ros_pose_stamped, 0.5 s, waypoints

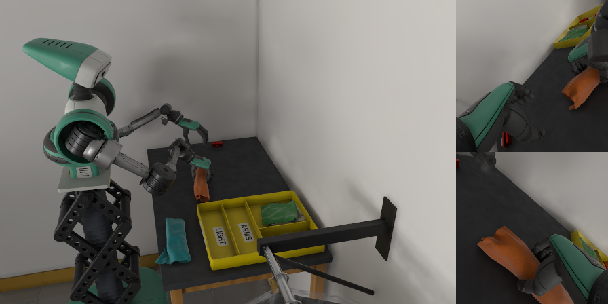R 464 82 33, 5 1 -100, 100 3 5, 39, tips 18 5 124, 21 61 126, 3 56 128, -12 57 122, -28 51 110. L 462 272 122, 22 -9 -97, -90 37 -23, 66, tips 15 -6 124, 21 -88 125, 4 -88 125, -12 -88 122, -27 -90 109. Base. Camera 246 -1619 1069, 17 87 -47, 98 -20 -3
right_pose: {position: {x: 0.4644, y: 0.0817, z: 0.0327}, orientation: {x: 0.695, y: 0.719, z: 0.022, w: 0.014}}
right_gripper: {position: 0.0391}
right_thumb: {thumb_x: 0.0181, thumb_y: 0.0046, thumb_z: 0.1241}
right_index: {index_x: 0.0213, index_y: 0.0612, index_z: 0.1265}
right_middle: {middle_x: 0.0027, middle_y: 0.0562, middle_z: 0.1276}
right_ring: {ring_x: -0.0123, ring_y: 0.0569, ring_z: 0.1222}
right_little: {little_x: -0.0283, little_y: 0.0513, little_z: 0.1100}
left_pose: {position: {x: 0.4617, y: 0.2717, z: 0.1218}, orientation: {x: -0.550, y: 0.827, z: -0.099, w: 0.064}}
left_gripper: {position: 0.0664}
left_thumb: {thumb_x: 0.0149, thumb_y: -0.0062, thumb_z: 0.1244}
left_index: {index_x: 0.0212, index_y: -0.0875, index_z: 0.1252}
left_middle: {middle_x: 0.0038, middle_y: -0.0877, middle_z: 0.1250}
left_ring: {ring_x: -0.0125, ring_y: -0.0879, ring_z: 0.1217}
left_little: {little_x: -0.0274, little_y: -0.0899, little_z: 0.1090}
base: {forward: 0.0000, left: 0.0000, turn_left: 0.000}

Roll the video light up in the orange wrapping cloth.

right_pose: {position: {x: 0.4648, y: 0.0822, z: 0.0441}, orientation: {x: 0.695, y: 0.719, z: 0.021, w: 0.014}}
right_gripper: {position: 0.0224}
right_thumb: {thumb_x: 0.0162, thumb_y: 0.0308, thumb_z: 0.1221}
right_index: {index_x: 0.0202, index_y: 0.0464, index_z: 0.1217}
right_middle: {middle_x: 0.0044, middle_y: 0.0457, middle_z: 0.1231}
right_ring: {ring_x: -0.0120, ring_y: 0.0546, ring_z: 0.1213}
right_little: {little_x: -0.0274, little_y: 0.0499, little_z: 0.1095}
left_pose: {position: {x: 0.4614, y: 0.2717, z: 0.1219}, orientation: {x: -0.550, y: 0.827, z: -0.099, w: 0.065}}
left_gripper: {position: 0.0666}
left_thumb: {thumb_x: 0.0149, thumb_y: -0.0059, thumb_z: 0.1244}
left_index: {index_x: 0.0213, index_y: -0.0874, index_z: 0.1251}
left_ring: {ring_x: -0.0125, ring_y: -0.0880, ring_z: 0.1217}
base: {forward: -0.0001, left: 0.0002, turn_left: 0.000}
